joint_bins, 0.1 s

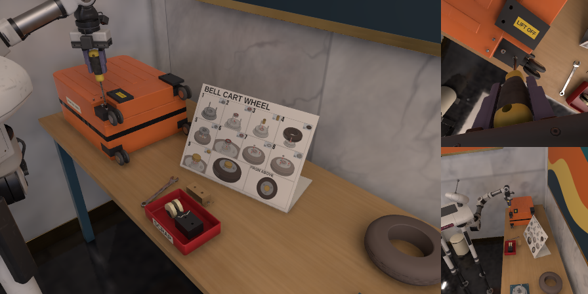R joints -57 113 72 84 68 109 -51, 742 95 340, 0 -1 -100, 30 -96 1, 33. Torso joints 563. Base. Camera -142 -635 745, 79 28 -55, 33 -94 0

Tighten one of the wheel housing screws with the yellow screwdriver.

129 125 126 128 131 130 173 2 128 128 128 128
